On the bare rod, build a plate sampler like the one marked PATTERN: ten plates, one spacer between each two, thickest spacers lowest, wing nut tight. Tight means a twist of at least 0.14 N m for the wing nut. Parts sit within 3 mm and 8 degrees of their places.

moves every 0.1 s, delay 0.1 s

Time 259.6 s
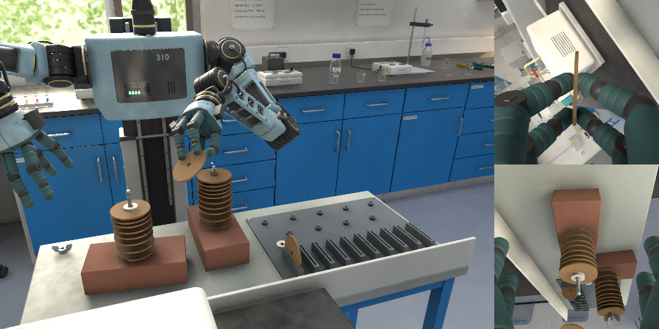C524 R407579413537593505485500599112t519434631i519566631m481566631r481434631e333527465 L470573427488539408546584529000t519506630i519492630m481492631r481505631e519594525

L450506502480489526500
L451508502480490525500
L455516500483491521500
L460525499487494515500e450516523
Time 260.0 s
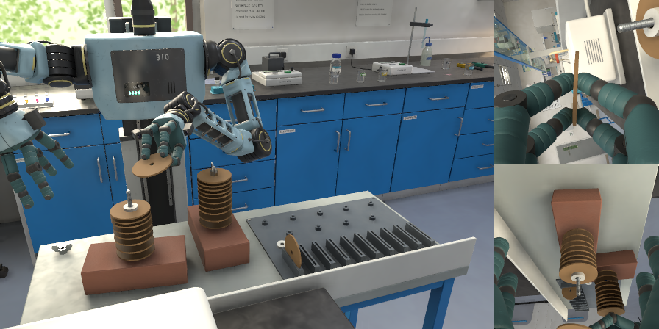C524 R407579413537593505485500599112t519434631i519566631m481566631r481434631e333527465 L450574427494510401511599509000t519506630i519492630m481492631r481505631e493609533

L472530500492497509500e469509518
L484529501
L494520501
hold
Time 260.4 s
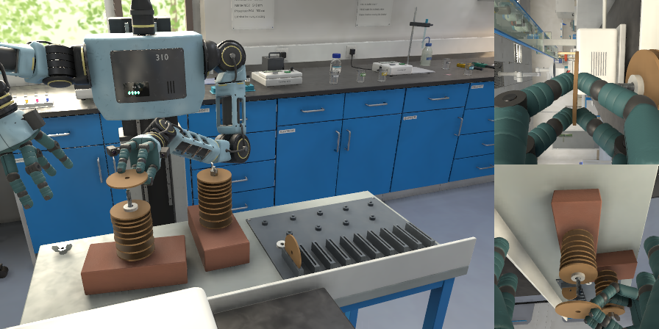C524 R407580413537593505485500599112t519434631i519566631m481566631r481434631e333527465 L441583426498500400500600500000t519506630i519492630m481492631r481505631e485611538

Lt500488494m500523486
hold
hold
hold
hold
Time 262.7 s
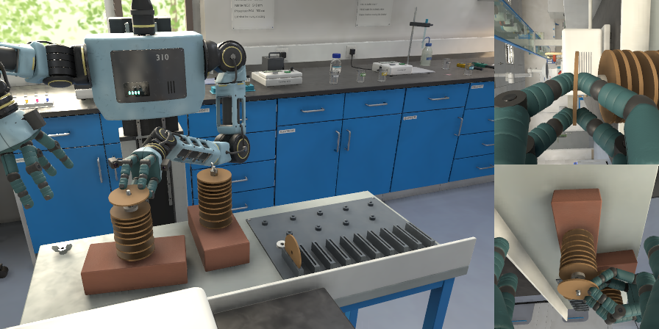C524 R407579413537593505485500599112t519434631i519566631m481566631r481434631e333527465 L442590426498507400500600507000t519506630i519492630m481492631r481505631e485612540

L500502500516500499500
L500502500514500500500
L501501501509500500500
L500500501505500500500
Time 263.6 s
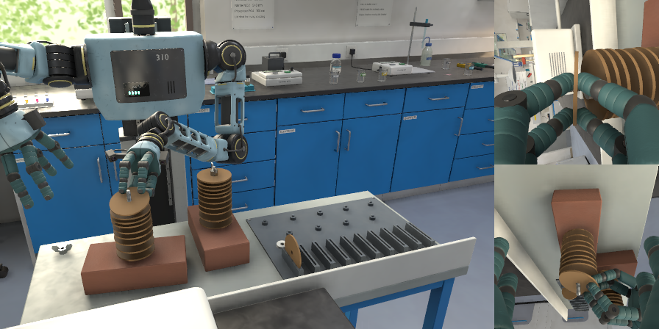C524 R407580413537593505485500599112t519434631i519566631m481566631r481434631e333527465 L441591426498528404501596528000t519506630i519493630m481492631r481505631e484610534

L501495510t500501500i500499500m500499500r500501500
L501489518t500503500i500497500m500497500r500503500
L503481527t500504500i500495500m500495500r500504500
L507464530500501498500t500518500i500482500m500483500r500520499e506499499
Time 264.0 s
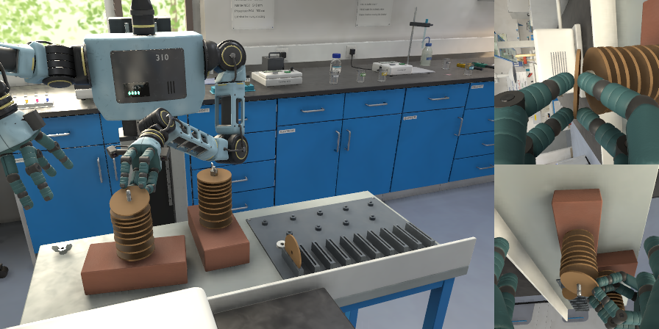C524 R407580413537593505485500599112t519434631i519566631m481566631r481434631e333527465 L442588431497528404501596528004t519509630i519489630m481489631r481509631e484611536

L515451527502503494500i500485500m500485500r500518499
L530451518505508486500t500512500i500489500m500489500r500513499
L545461510508512479500r500505500
L554472505510515474500t500501501
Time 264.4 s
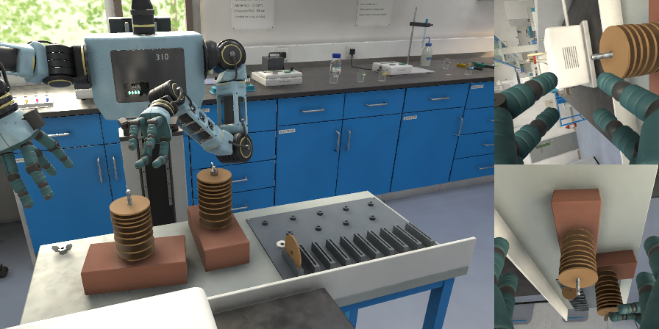C524 R407580413538593505485500599112t519434631i519566631m481566631r481434631e333527465 L450573438494534406516593532034t519525630i519475631m481475631r481525631e491608530

L558479504510516472500
L558485504510516471500
L558489504510516471500
L558494503511516472500
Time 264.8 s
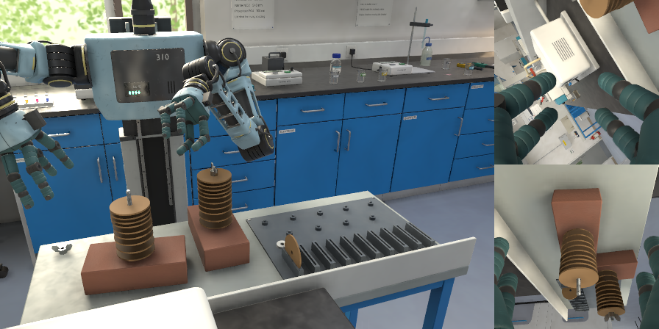C524 R407580413537593505485500599112t519434631i519566631m481566631r481434631e333527465 L467568439490546412548580536035t519526631i519475631m481474631r481526631e504602525

L558499503511516472500
L558506503511516472500
L557514503511516472500
L556527503510515473500
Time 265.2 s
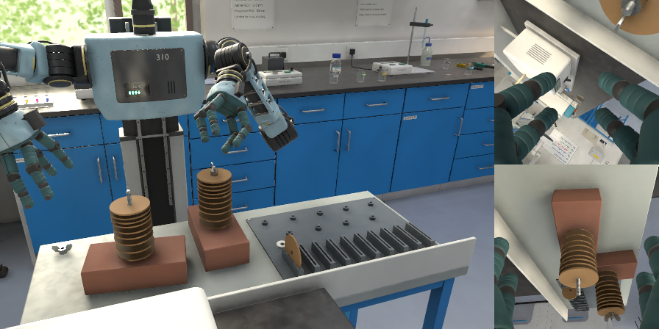C524 R407580413537593505485500599112t519434631i519566631m481566631r481434631e333527465 L490570441492562422581549531035t519526631i519475631m481474631r481526631e523591527

L554539503510515473500
L550552503509514475500e523495535
L544561503509512478500e516499535
L537567503507510482500e510503534
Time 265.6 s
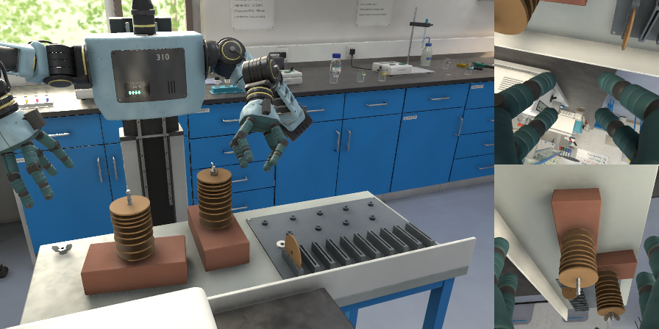C524 R407579413537593505485500599112t519434631i519566631m481566631r481434631e333527465 L506584441499571430595522521035t519526631i519475631m481474631r481526631e531588536

L531570502506508485500
L524570500504507488500
L517567497503505491500
L510557495502502494500
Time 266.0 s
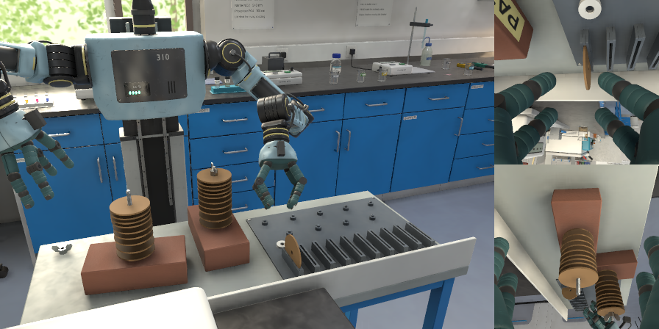C524 R408579413537593505485500599112t519434631i519566631m481566631r481434631e333527465 L517609442505576435599504512035t519526631i519475631m481474631r481526631e534590547

L504543493
L500525495500500499500
hold
hold
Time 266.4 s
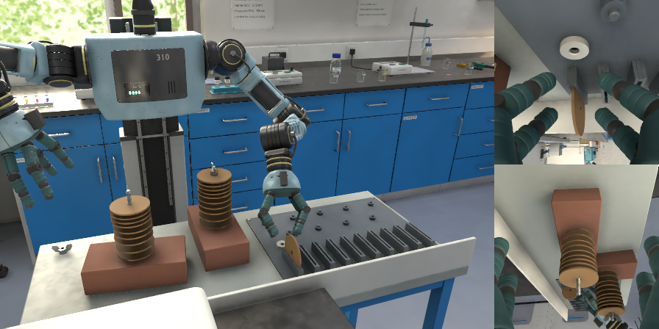C524 R408579413537593505485500599112t519434631i519566631m481566631r481434631e333527465 L519623439507577436599500510035t519526631i519475631m481474631r481526631e532592548

hold
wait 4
L499500500
hold
hold
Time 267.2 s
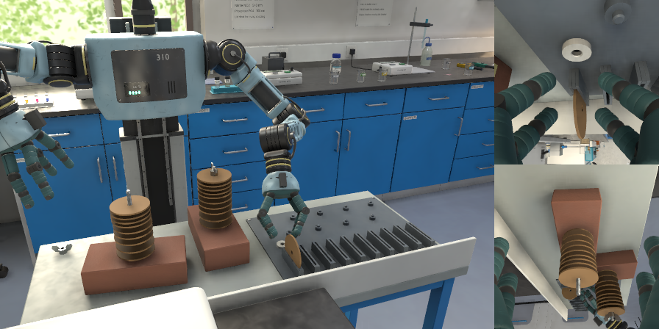C524 R408579413537593505485500599112t519434631i519566631m481566631r481434631e333527465 L519623439507577436599500510035t519526631i519475631m481474631r481526631e531593548

L500499501
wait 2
L500505503500499500500
L500511504500498500500
L500515505500497500500
L500514505500497500500
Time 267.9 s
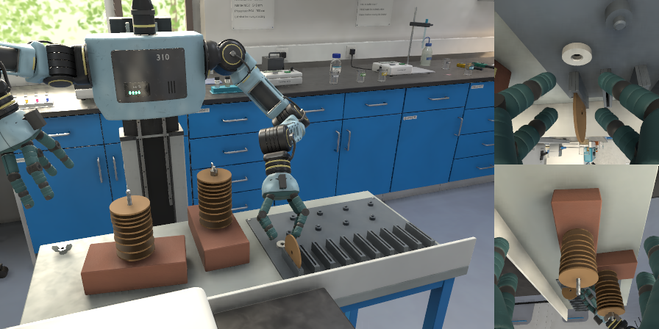C524 R407579413537593505485500599112t519434631i519566631m481566631r481434631e333527465 L519625440507577436599500511035t519526631i519475631m481474631r481526631e531593549

L500510504
hold
hold
hold
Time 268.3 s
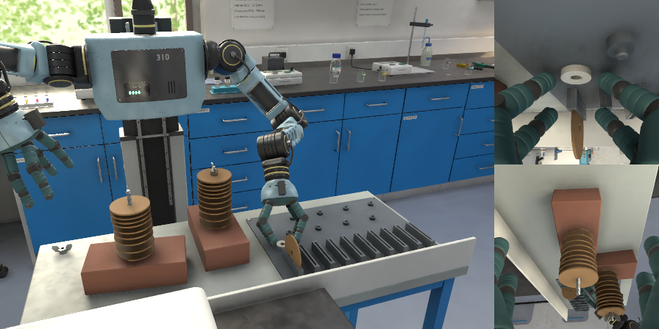C524 R407579413537593505485500599112t519434631i519566631m481566631r481434631e333527465 L519629441509577437599500514035t519526631i519475631m481474631r481526631e530594550

Lt500493500i500505500m500506500r500494500
Lt500487500i500511500m500512500r500488500
Lt500487500i500511500m500512500r500488500
Lt500494499i500510500m500507500r500493500
Lt500500499i500499500m500505500r500495500
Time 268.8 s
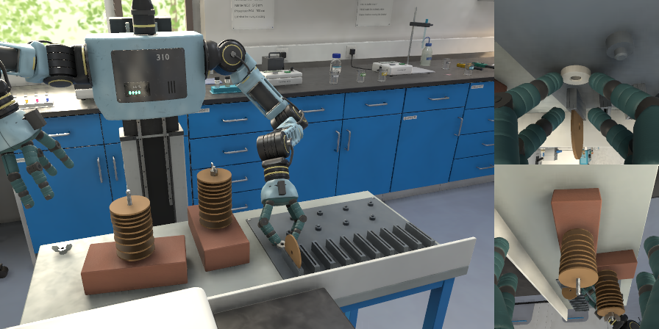C524 R408579413537593505485500599112t519434631i519566631m481566631r481434631e333527465 L519629441509577437599500514020t518517632i519481631m481483631r481517631e530594550

Lt500492497i500509497m500507497r500493497
L500501501t500491497m500507497r500493497
L500500501i500510497
L500500501
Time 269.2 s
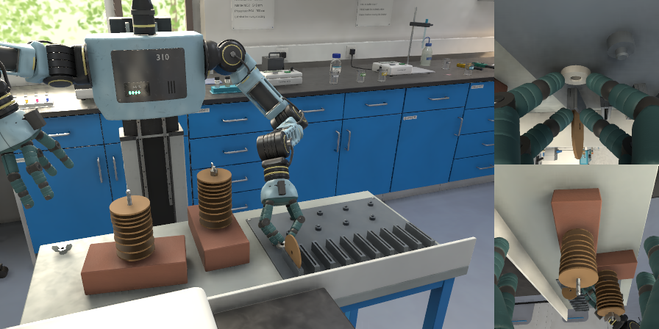C524 R407579413537593505485500599112t519434631i519566631m481566631r481434631e333527465 L519629441509577437599500514016t518514631i519483631m481490629r481510629e530594550

L500499501m500502499r500498499
L500496501t500495499i500507498m500503499r500497499
L500483503t500494498i500509497m500504498r500496498
L499467505t500493498i500510496m500505498r500495498
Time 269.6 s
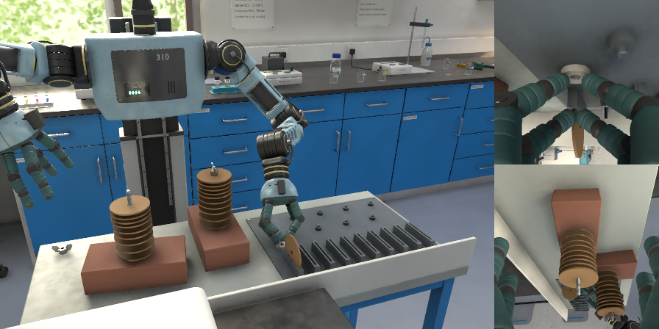C524 R408580413537593505485500599112t519434631i519566631m481566631r481434631e333527465 L518628441509577437599500514009t518511630i519486630m481493628r481507628e531594550

L495448507499501500500t500493497i500511495m500506497r500494497
L489435507500503500500t500492497i500513495m500507497r500493497e509488486
L481427502501507500500t500491496i500514494m500508496r500492496e505487474
L473426496502510500500t500490496i500515493m500509496r500491496
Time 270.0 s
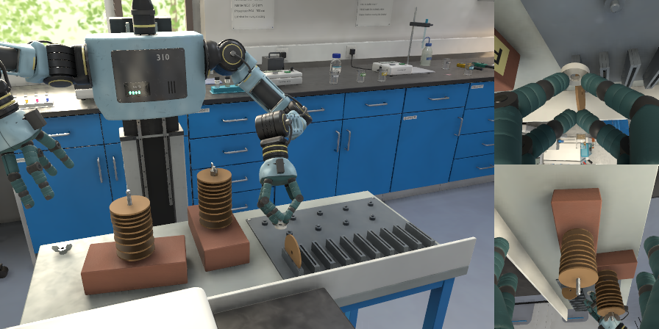C524 R408579413537593505485500599112t519434631i519566631m481566631r481434631e333527465 L517613443508576436599500513009t518511630i519486630m481494628r481506628e533591549

L467428490502512500500t500489495i500516492m500510495r500490495
L461430488502513500500i500518492m500511495r500489495
L454436485502515500500t500488494i500519491m500512494r500488494
L447444484502518499500t500487494i500520490m500513493r500487493
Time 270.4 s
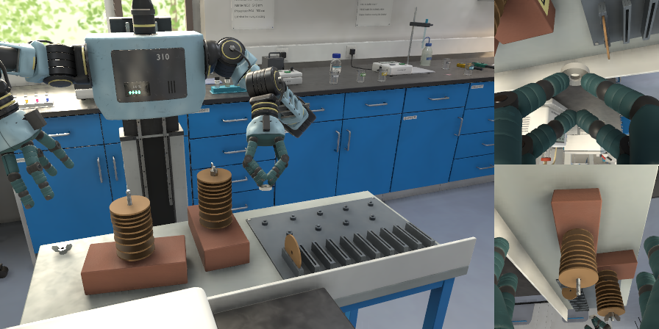C524 R408580413537593505485500599112t519434631i519566631m481566631r481434631e333527465 L505585439499578438600499498009t518511630i519486630m481494628r481506628e532583528

L438461481502520499500t500486493i500521489m500514492r500486492
L431476478502521500500i500522488m500515491r500485491
L427488477502521500500t500485493i500524488m500516491r500484491
L425493476502521500500t500484492i500525487m500517490r500483490
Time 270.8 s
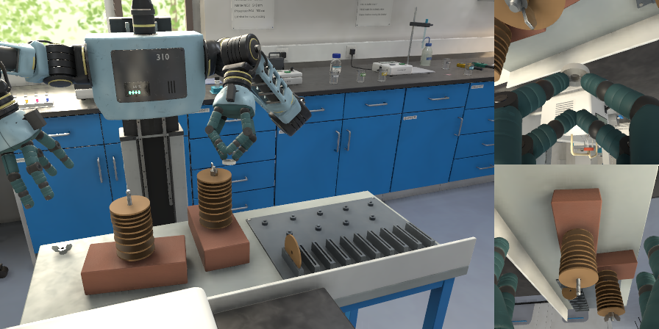C524 R407579413537593505485500599112t519434631i519566631m481566631r481434631e333527465 L486573432488580441598499478009t518511630i519486630m481495628r481505628e525577514

L425495477501519500500i500526486m500518489r500482489e456486464
L425496477501518500500e452485467
L430502479501516500500
L438509481500513501500
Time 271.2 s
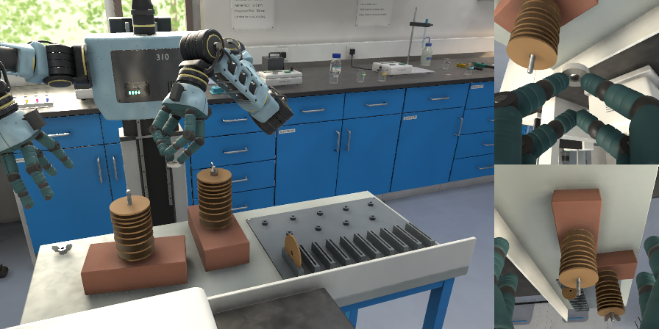C524 R407580413537593505485500599112t519434631i519566631m481566631r481434631e333527465 L459571423475582449589499455009t518511630i519486630m481495627r481505628e511571500

L455519486500508501500
L473523492
L488518497
L497510500
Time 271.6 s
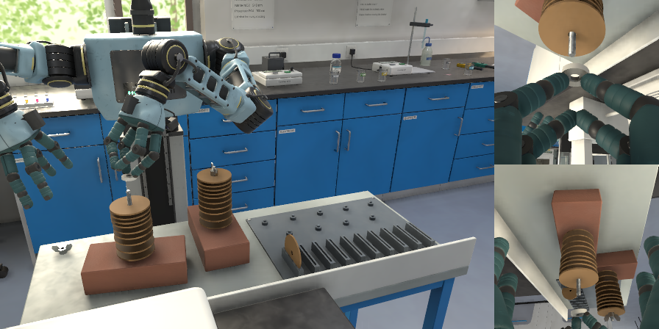C524 R407580413537593505485500599112t519434631i519566631m481566631r481434631e333527465 L441576417469583453583500445009t518511630i519486630m481495627r481505627e499569495

Lt500488494i500519491m500511494r500489494
Lt500494497i500511495m500504498r500496498
hold
Lt500493497
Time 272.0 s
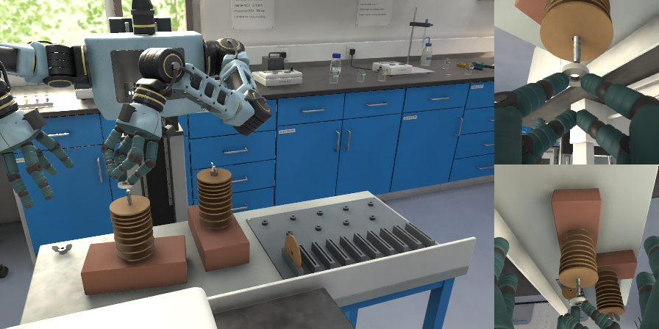C524 R407579413537593505485500599112t519434631i519566631m481566631r481434631e333527465 L440578417469582453583500445009t518511630i519486630m481494628r481506628e499570495

Lt500492497i500513495m500506497r500494497
L502500502m500507497r500493497
Li500514494
hold
hold
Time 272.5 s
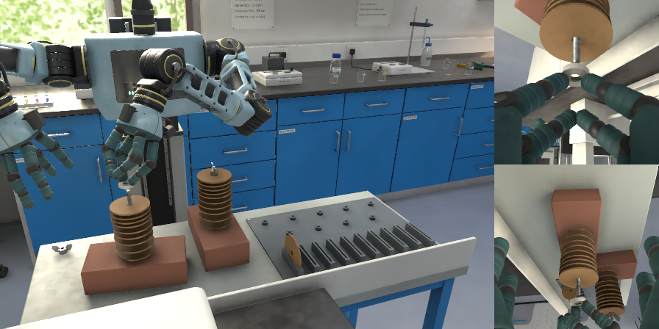C524 R407580413537593505485500599112t519434631i519566631m481566631r481434631e333527465 L440578417469582453583500445009t518511630i519486630m481494628r481506628e499571496

L501500501502500499500
L501500500505500498500
L501501500507500497500
L500501500507500496500i500513495m500506497
L500501500507500496500
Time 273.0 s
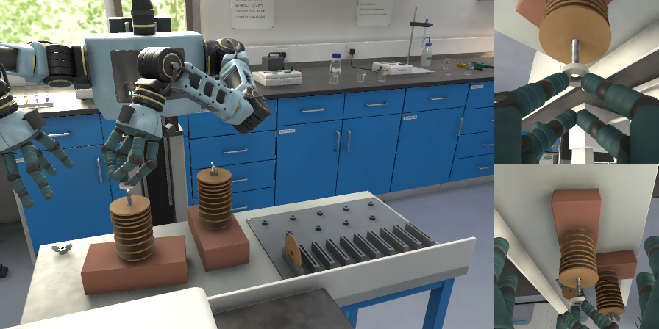C524 R407579413537593505485500599112t519434631i519566631m481566631r481434631e333527465 L440579417470585457583501445009t518511630i519486630m481494628r481506628e497569494

L500501501506500496500
L500502501504500498500
L501504501
L501505501
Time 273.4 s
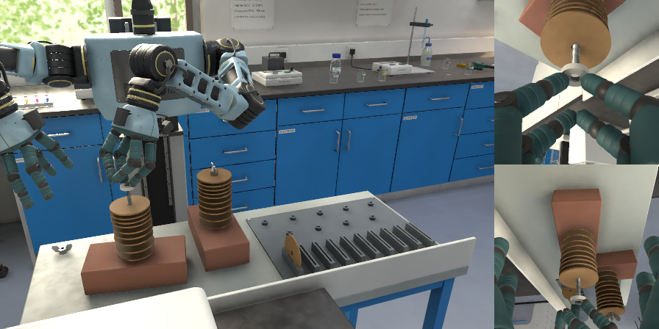C524 R407580413537593505485500599112t519434631i519566631m481566631r481434631e333527465 L440580416474589464584502445009t518511630i519486630m481494628r481506628e494565493

L501506502
L501506502
L500508502
L501513501
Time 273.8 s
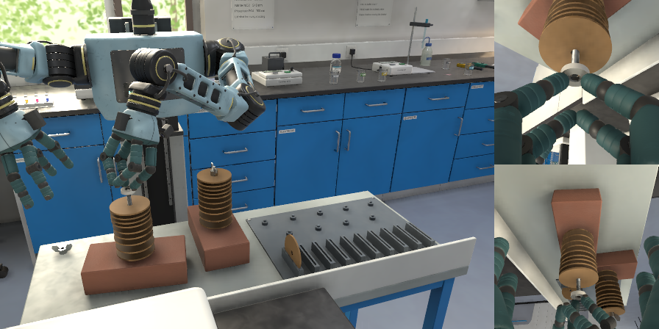C524 R407579413537593505485500599112t519434631i519566631m481566631r481434631e333527465 L440582416474589464584502445009t518511630i519486630m481494628r481506628e495566493

L501518501
L501515501
hold
hold
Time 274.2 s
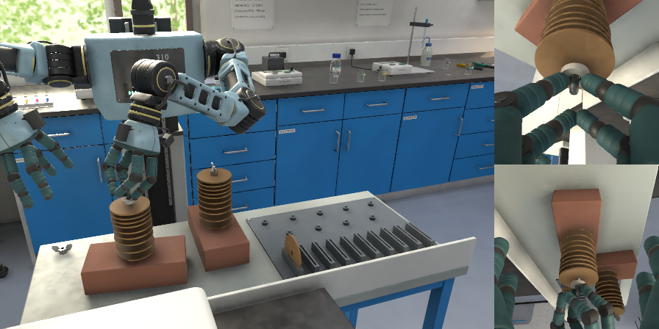C524 R407580413537593505485500599112t519434631i519566631m481566631r481434631e333527465 L440587416474589464584502445009t518511630i519486630m481494628r481506628e495569494

hold
Li500512495m500506498r500494498
Lt500498499i500507497m500500499r500500499
Lt500508500i500496499m500489502r500511502
Lt500514501i500489501m500481503r500519503
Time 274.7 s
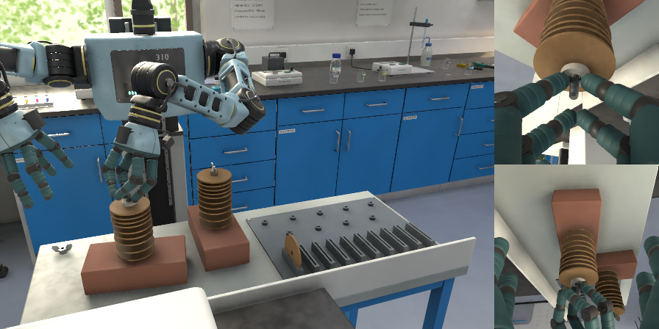C524 R407580413537593505485500599112t519434631i519566631m481566631r481434631e333527465 L440588416474589464584502445009t518512630i519486630m481493628r481507628e495569494

Lt500514501i500487501m500482503r500518503
hold
Li500495501
hold
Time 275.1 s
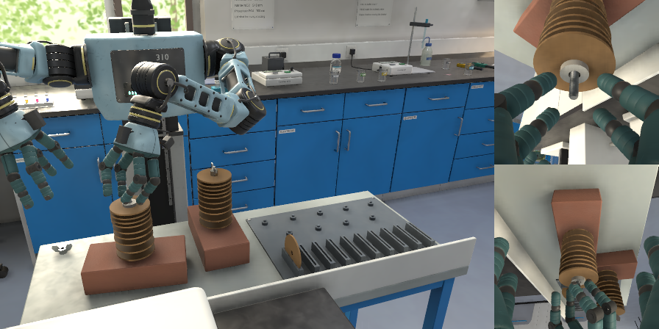C524 R407580413537593505485500599112t519434631i519566631m481566631r481434631e333527465 L440588416474589464584502445035t518526631i519475631m481475631r481525631e495569494

L501499502
L503497505
L506494509
L510488514
L515481520
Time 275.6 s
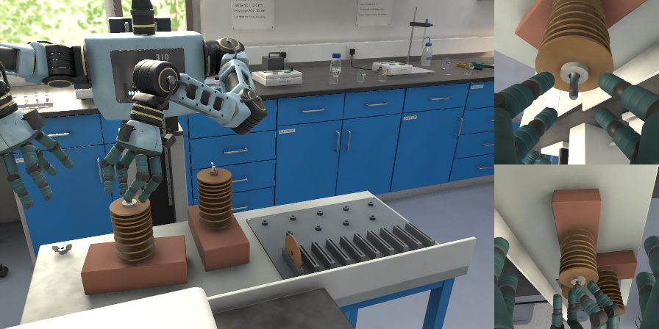C524 R407580413538593505485500599112t519434631i519566631m481566631r481434631e333527465 L441587418474589464584502445037t518526631i519473632m481474631r481526631e496569494

L526471526500498500500
L537465529500495500500
L553471524499489500500
L566482516499483500500
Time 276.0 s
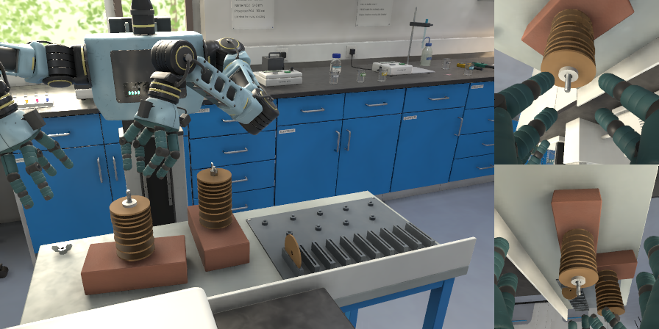C524 R407579413538593505485500599112t519434631i519566631m481566631r481434631e333527465 L453576427476589461587502450037t518526631i519473632m481474631r481526631e506570498

L575493510499479500500e546498522
L578500508498476499500
L577508508498474499500
L575516508498472499500
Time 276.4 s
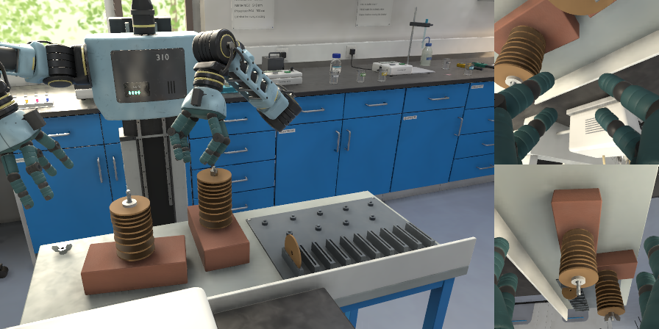C524 R407580413538593505485500599112t519434631i519566631m481566631r481434631e333527465 L480575430488588454597501475037t518526631i519473632m481474631r481526631e522571507

L571526508498472499500
L566536507497472499500
L560546506497474499500
L555552505497475500500
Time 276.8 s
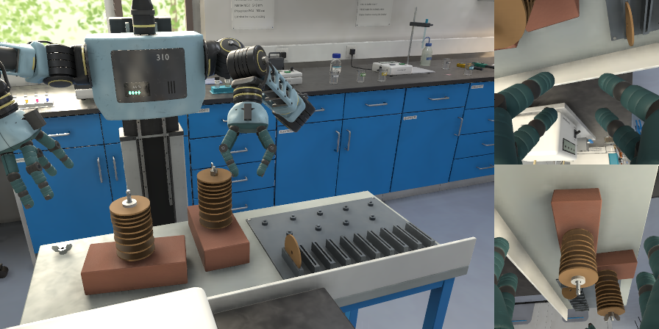C524 R407579413538593505485500599112t519434631i519566631m481566631r481434631e333527465 L501584433502586450600500505037t518526631i519473632m481474631r481526631e529575517

L547556503497479499500
L538558500498483499500
L525552496499489499500
L514541493
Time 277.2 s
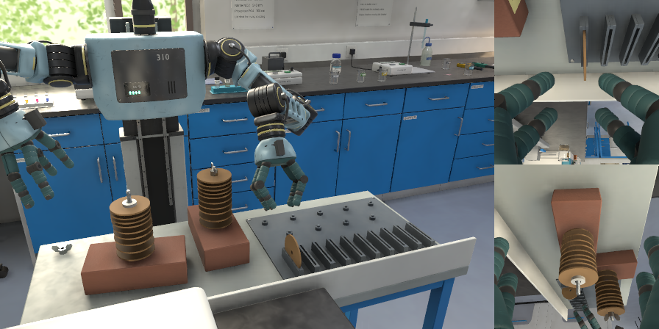C524 R408579413537593505485500599112t519434631i519566631m481566631r481434631e333527465 L517604433515585450596500529037t518526631i519473632m481474631r481526631e533582528

L505524495
L501511498
hold
hold
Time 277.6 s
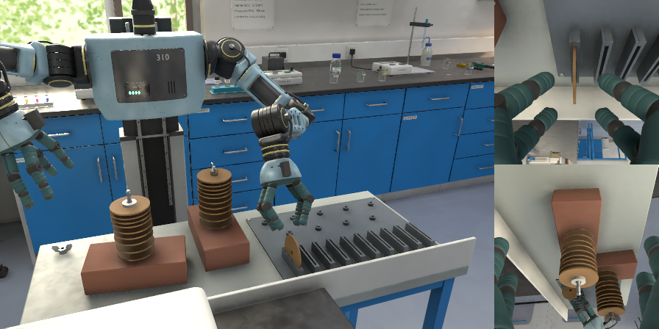C524 R407580413537593505485500599112t519434631i519566631m481566631r481434631e333527465 L520612431517585450595500532037t518526631i519473632m481474631r481526631e532584530

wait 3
L499499500
L498499500
hold
hold
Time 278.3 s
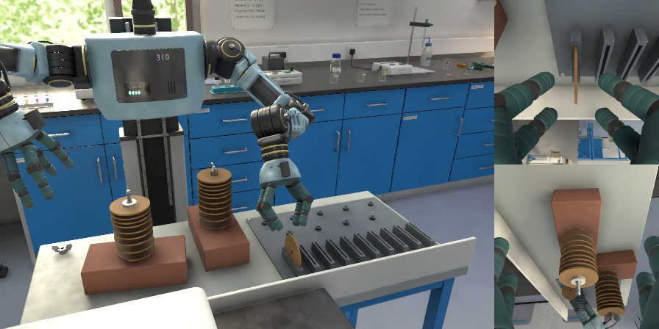C524 R407579413537593505485500599112t519434631i519566631m481566631r481434631e333527465 L519612431517585450595500531037t518526631i519473632m481474631r481526631e532584530

hold
L501501500t500496500i500506499m500505500r500495500
L501503499
L501507498t500496501i500506500m500505500r500495500
L502509496t500496500i500505500m500505500r500495500
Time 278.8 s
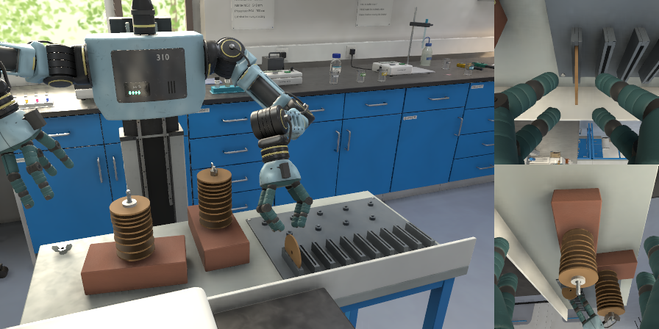C524 R407579413537593505485500599112t519434631i519566631m481566631r481434631e333527465 L519613431517585450595500531029t518523631i519478631m481478631r481522631e532585530

L502512495t500496500i500505500m500505500r500495500
L503512494t500495500i500505500m500505500r500495500
L502511494t500495500i500505500m500505500r500495500
L502509495t500495500i500505500m500505500r500495500
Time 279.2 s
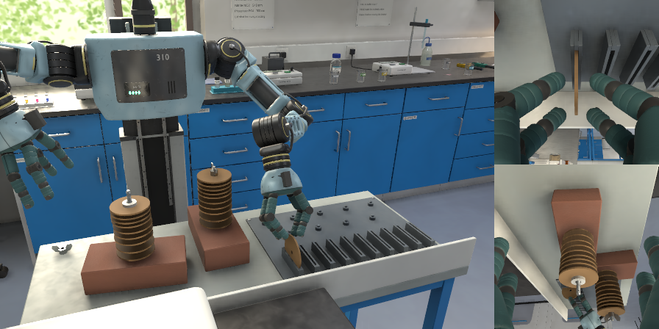C524 R407579413537593505485500599112t519434631i519566631m481566631r481434631e333527465 L520618428517585450595500532017t518517631i519484631m481484631r481516631e530586529

L501507497t500495500i500505500m500505500r500495500
L501504499t500495500i500505500m500505500r500495500
L500502500t500495500i500505500m500505500r500495500
Lt500495500i500505500m500505500r500495500
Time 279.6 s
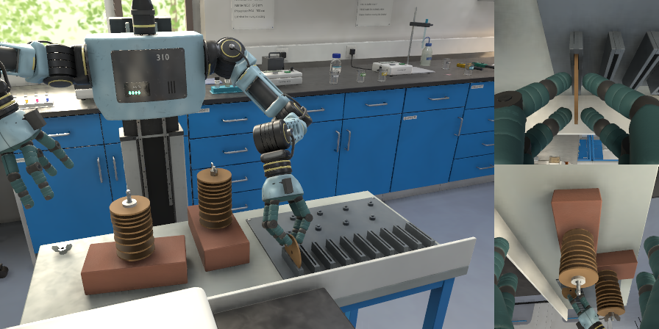C524 R407579413537593505485500599112t519434631i519566631m481566631r481434631e333527465 L521620427517585450595500531005t518511631i519489631m481489631r481510631e530586528

Lt500495500i500505500m500505500r500495500
Lt500495500i500505500m500505500r500495500
Lt500497499i500505498m500505498r500495498
Lt500492495i500514492m500514492r500486492
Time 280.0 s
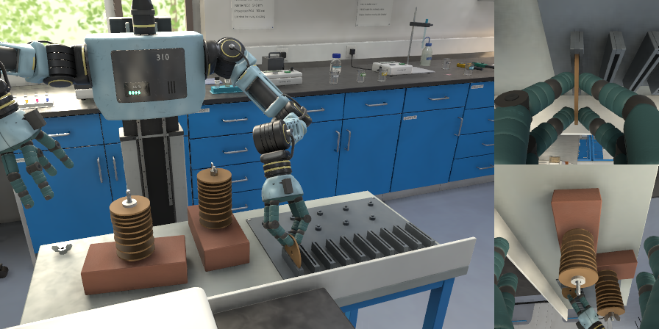C524 R407579413537593505485500599112t519434631i519566631m481566631r481434631e333527465 L521620427517585450595500531000t518508632i519492632m481492632r481508632e529586528

L501499501t500486492i500523487m500522487r500478487
L500496501t500485492i500523486m500523486r500477486
L500486501m500522487
L499474501t500486493
